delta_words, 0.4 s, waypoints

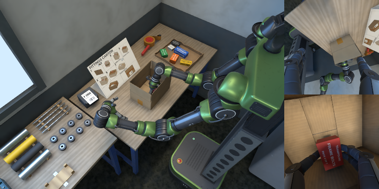R 113 1303 956, 15 98 13, 67 -20 71, 47, tips 0 -34 145, 12 28 147, -12 31 147. L -129 1117 680, 47 78 42, -38 -25 89, 126, tips 0 75 146, 12 -74 147, -12 -74 146. Base. Camera 1368, 0 82 58, 100 -1 0

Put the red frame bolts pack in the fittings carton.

R down 32 tipaway 0 close 15t500511498i500491498m500492499 L right 0 tipaway 0i500500500m500500500 B500500500
